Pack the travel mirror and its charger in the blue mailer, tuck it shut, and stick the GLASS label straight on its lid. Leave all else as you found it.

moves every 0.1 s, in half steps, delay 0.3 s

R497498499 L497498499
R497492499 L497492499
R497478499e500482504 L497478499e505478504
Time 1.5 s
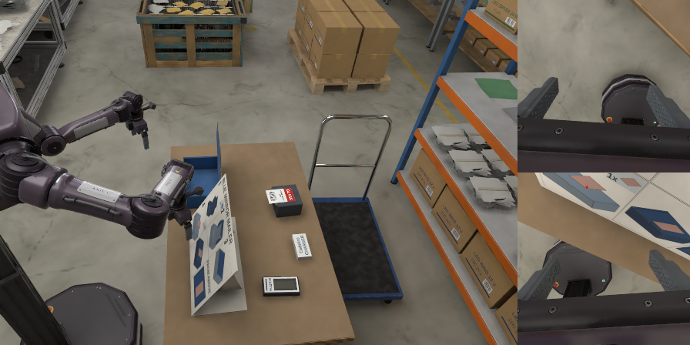C543 R439784475500600500563500423110e435685407 L378782593500600500563500423110e316731528

R499464498e501466506 L497464499e506460503
R499460498e500460507 L497460499e506454503
R496466498e500466507 L498468497e506460503
R497480499e500480507 L499480498e506474503
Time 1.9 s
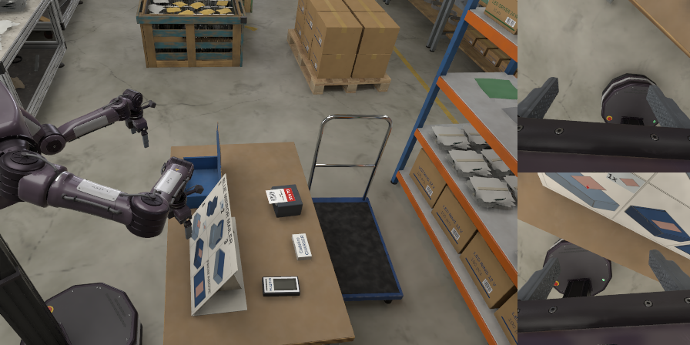C543 R440780475500600500563500423110e435683407 L378778593500600500563500423110e316730528

hold
hold
L497498499
R497496499
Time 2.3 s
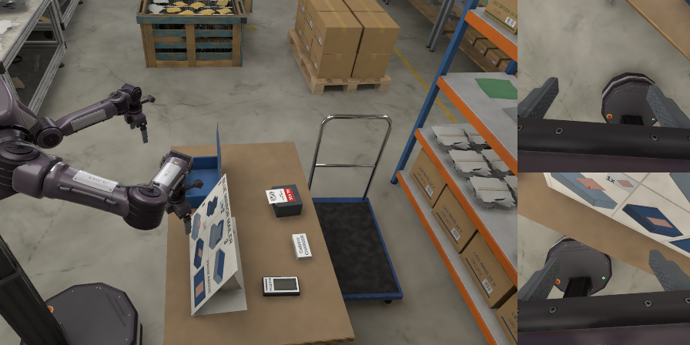C543 R439775474500600500563500423110e435676407 L378773593500600500563500423110e316722528

hold
R496484500504500495500 L494484490504500495500
R497498499500500500500 L497498499500500500500
hold
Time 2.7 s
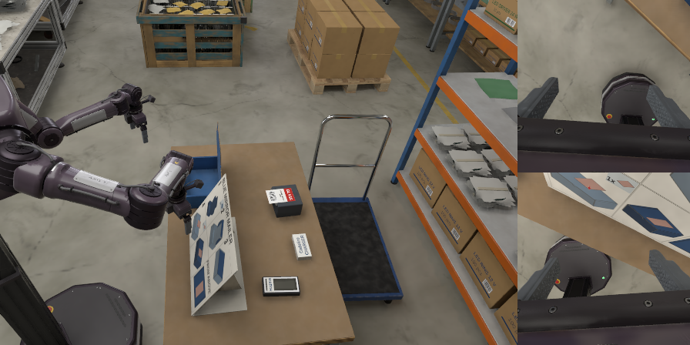C543 R440775475500600500563500423110e435676407 L378773593500600500563500423110e316722528

hold
hold
hold
R496494498501500497500 L495496496501500497500
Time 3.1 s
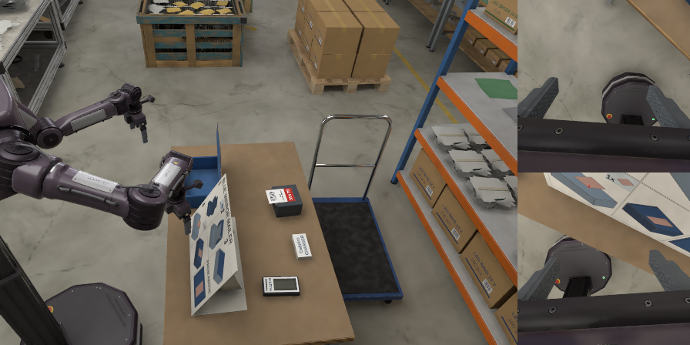C543 R439775474500600500563500423110e435676407 L378773593500600500563500423110e316722528

R496474500507500491500 L496490493508500490500
R497454502512500486500 L498480489515500482500
R495442503515500482500 L495474484517500478500
R495436503517500478500 L494470482521500476500
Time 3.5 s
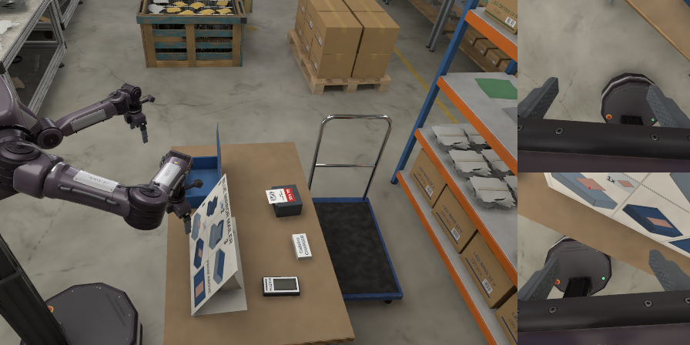C543 R439774475501600501564500423110e435676407 L378772593501600501563500423110e316723527

R496434505517500478500 L492464479521500473500
R496434505518500480500 L492454475521500473500
R497434506518500480500 L488444468519500477500
R496434505517500478500 L484436461516500479500
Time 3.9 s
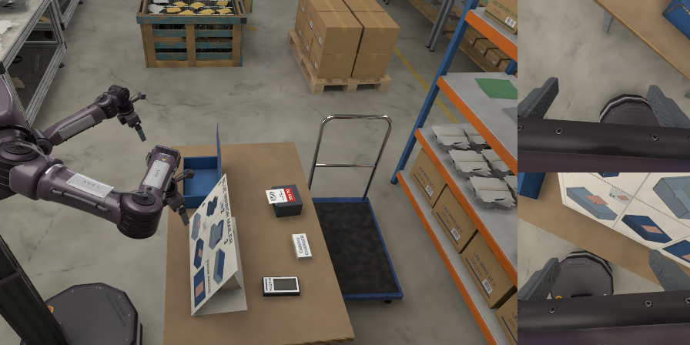C543 R439761476516598513564500423110e435672397 L378767590518597515563500423110e309727517

R494432506517500478500e492478475 L481434456513500483500
R494432506516500479500e494480478 L480432454512500486500
R494432506516500479500e492484479 L479430452511500487500
R494434506517500478500e490484476 L480430454511500487500
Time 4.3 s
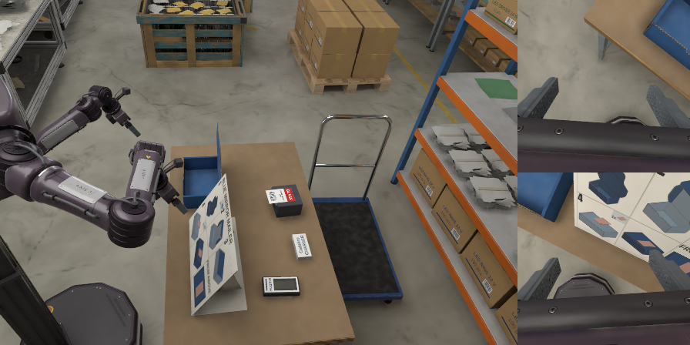C543 R438746477531592526564500423110e433667388 L375754582535589528563500423110e301730502

R494436506517500481500 L480432454511500487500
R493446504513500483500 L478432455509500488500
R497468502507500489500 L481440460507500489500
R497488502 L486452469507500491500
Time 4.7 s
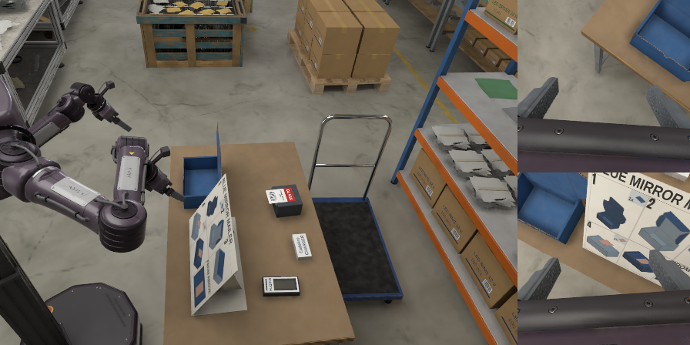C543 R438732478545581537564500423110e431663383 L371738571544582536563500423110e289730496

L493474483504500495500
hold
L497500499
hold
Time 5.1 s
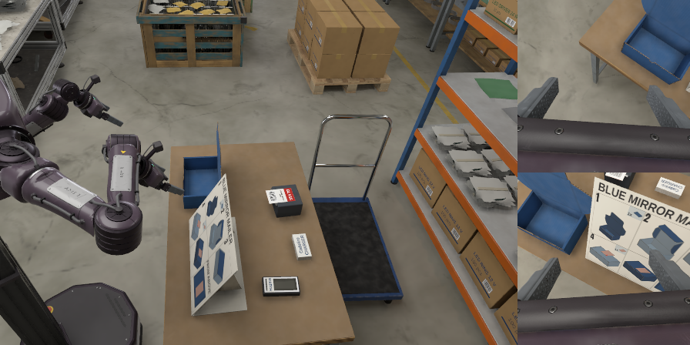C543 R437726478550577541564500423110e430662380 L367726563550577541564500423110e275728500

hold
hold
L496498500
R495496499 L494498501
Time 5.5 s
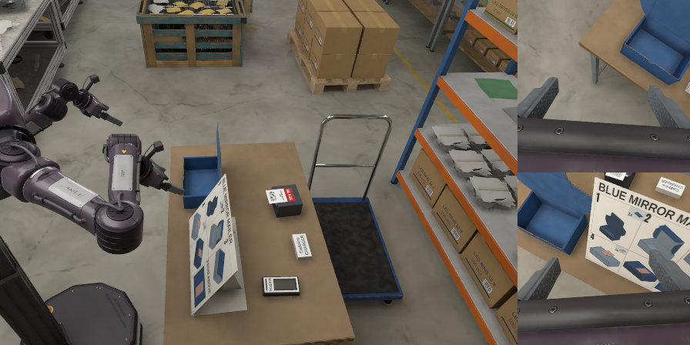C543 R437726478550577541564500423110e430662380 L368726563550577541564500423110e274728500

hold
hold
hold
B502500499
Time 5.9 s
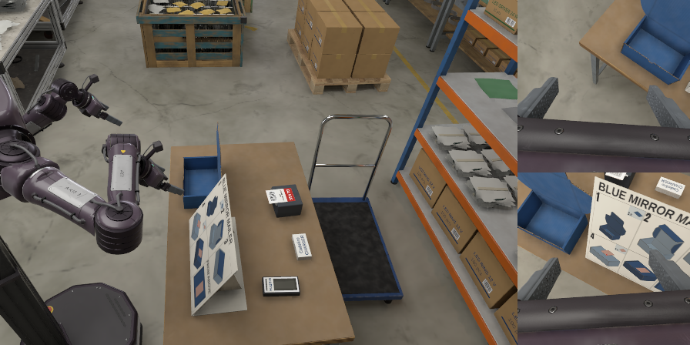C543 R437726478550577541564500423110e430662380 L367726563550577541563500423110e274728500

B507498497
B514495494
B522493491
B530491488
B537488485
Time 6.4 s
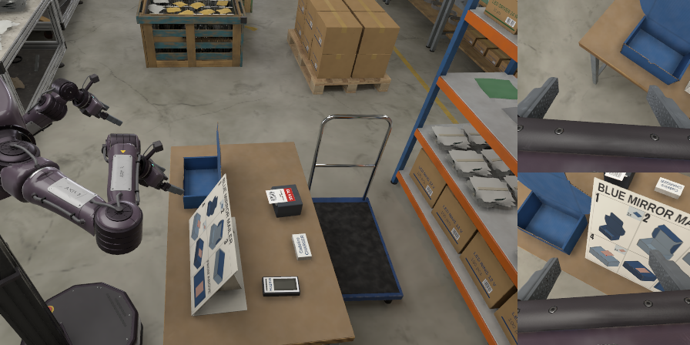C543 R438725478550576540563499422110e431662381 L368726563550576541563500422110e275728500

B542486483
B546486481
B549485480
B551484479
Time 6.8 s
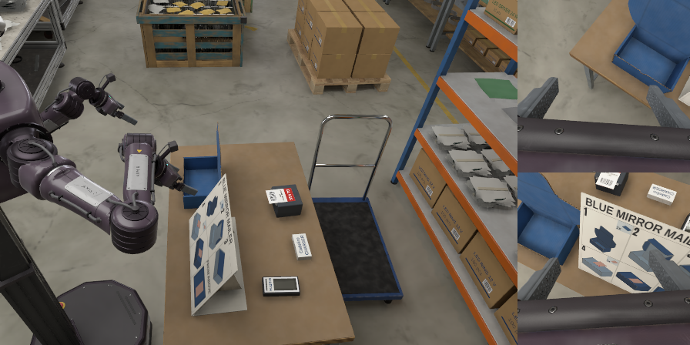C543 R454726479552577538560499420110e444662381 L388726567552576539560500420110e295728508

B551483479
B550483479
B549484480
B546486481
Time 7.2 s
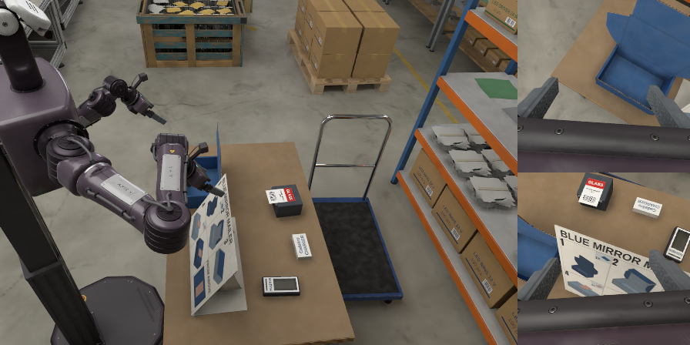C543 R474726478554577535555500417110e457662382 L413726570554577536555500417110e314728516

L495498499 B541487483
B535489486
B529491488
B522493491
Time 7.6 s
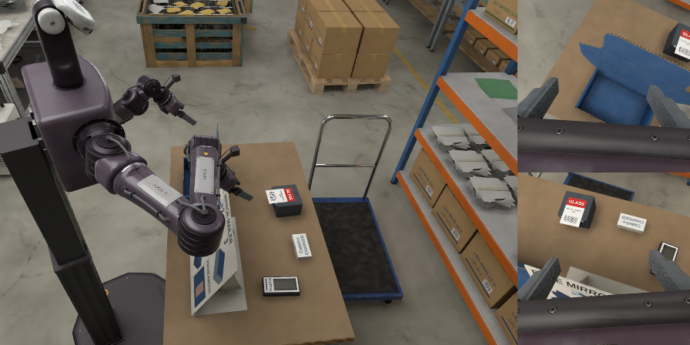C543 R497726476556577532550500413110e474662381 L442726571556577532550500413110e339728524

B515496494
B507498497
hold
hold
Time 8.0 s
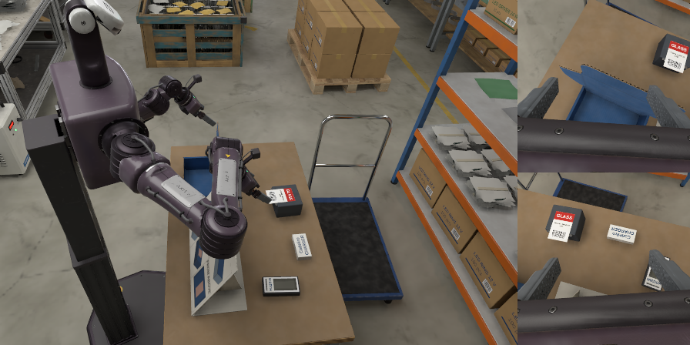C543 R511726474557577530547500412110e484662380 L459726571557577530547500412110e355728528

hold
hold
hold
hold
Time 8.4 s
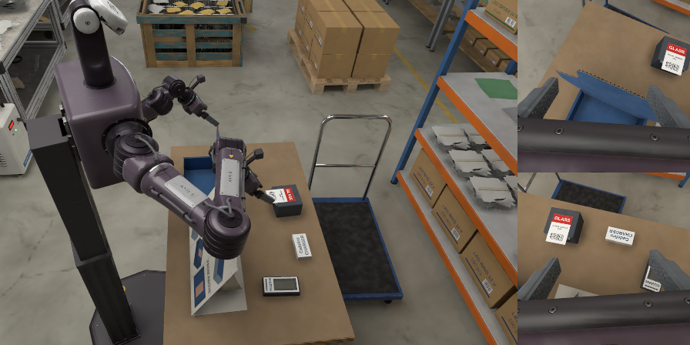C543 R512726474557577530546500411110e485662380 L461726571557576530546500411110e357728528

hold
hold
R504518491497504506497 L507504519500510507500
R516546479496510516490 L523514540497520515500
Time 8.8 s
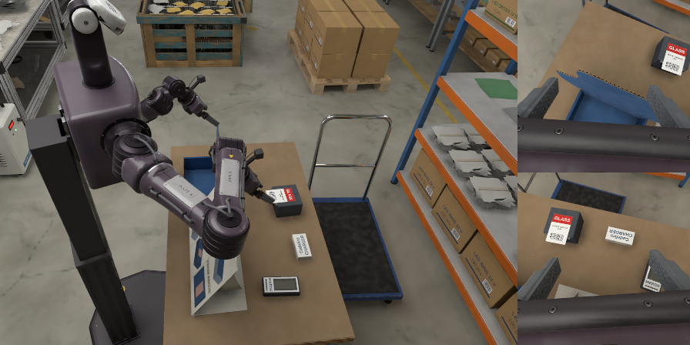C543 R513726474557577529546500411110e485662380 L462726572557577530546500411110e357728528

R530576468494516525500 L544524560496530525500
R537594457492518530500 L555530577496540533500
R536602451492520533500 L555532586495544535500
R531600447490520534500 L552532588495544535500
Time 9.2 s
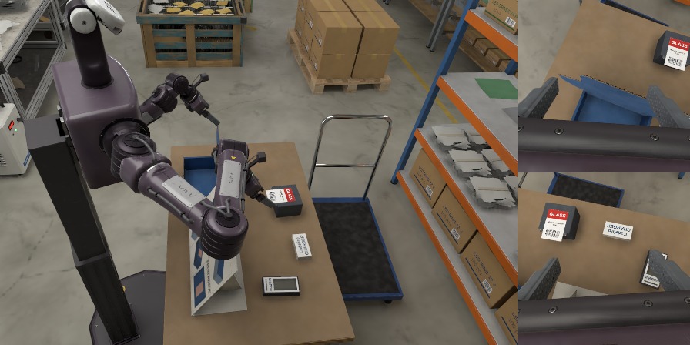C543 R514731472554580526543501410110e485662380 L464727576555580525540502408110e369730522

R525596444490520534500e513518522 L548528590495544535500
R524596439490520534500e518516527 L544526586497542534500
R521598437490518531500 L533520569497534527500
R513598435491518528500 L524514549500524519500
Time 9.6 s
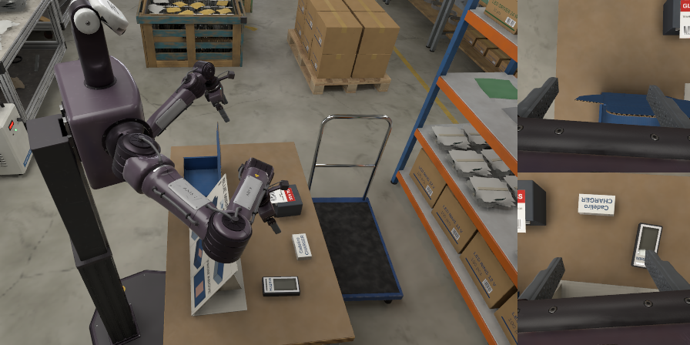C543 R523753461535593513529503404100e486667381 L477735594537593507507504400110e400726534

R502594432494516525500 L512506525501512509500
R492588435496514521500 L500500507
R485570446498512513500
R485550462499508505500
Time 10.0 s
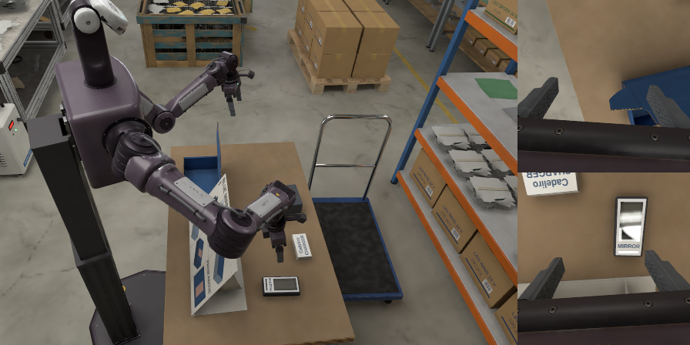C543 R528775448512599503514501401100e489672387 L486740609516599496480500402110e414716551

R492524482
hold
R498498501500500500500
hold
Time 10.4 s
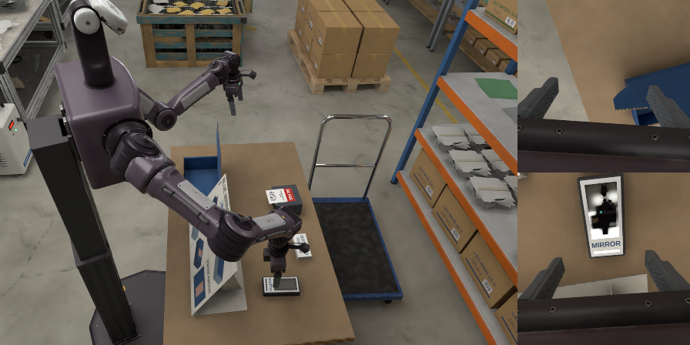C543 R526792436501600500505500400100e488677388 L486740609516599496478500402110e415715552

hold
hold
hold
L497500499
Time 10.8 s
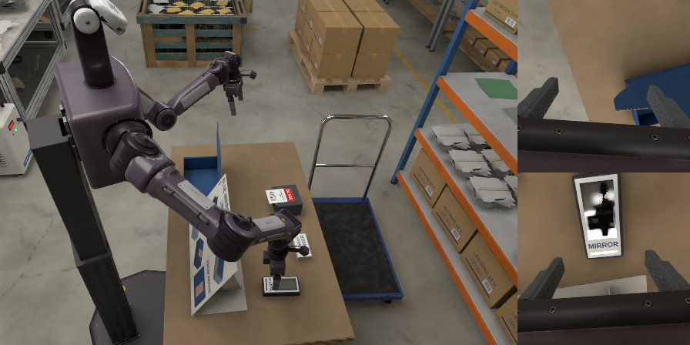C543 R526793435500600500504500400100e488678389 L486740610516599496478500402110e415715552

hold
hold
hold
R505518504500498500500
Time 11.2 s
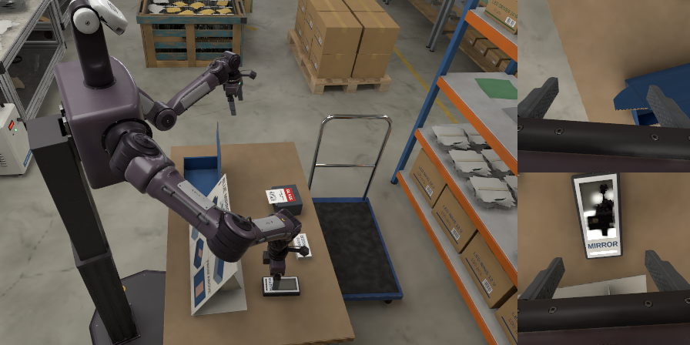C543 R526793435500600500504500400100e488678388 L486740610516599497478500402110e415715552

R512540505
R517558506500498500500 L498500501
R520566507500496500500e515538561
R516564504
R515552503
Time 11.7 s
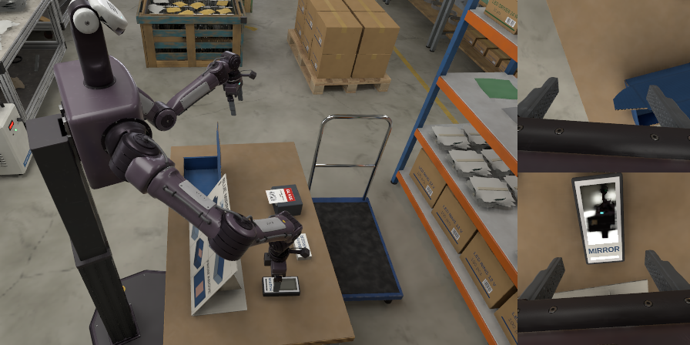C543 R528797435500600500505500400100e489681392 L486740609516599497478500402110e415715552

R507540500
R503526501499500498463
R502512499
hold
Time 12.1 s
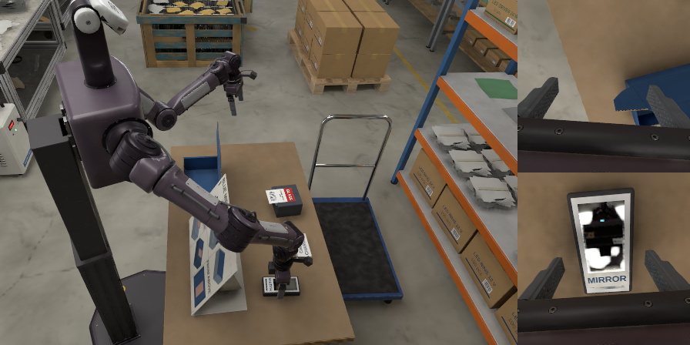C543 R532812436499600500507500400100e491689403 L487740610516599497478500402110e415715552

hold
hold
hold
hold
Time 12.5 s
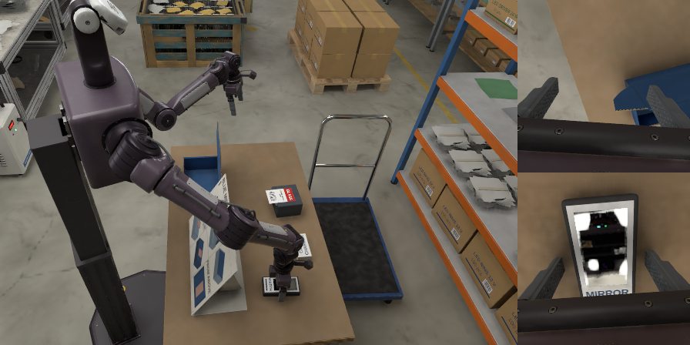C543 R533816436500600500507500400100e490691406 L486740610516599497478500402110e415715552

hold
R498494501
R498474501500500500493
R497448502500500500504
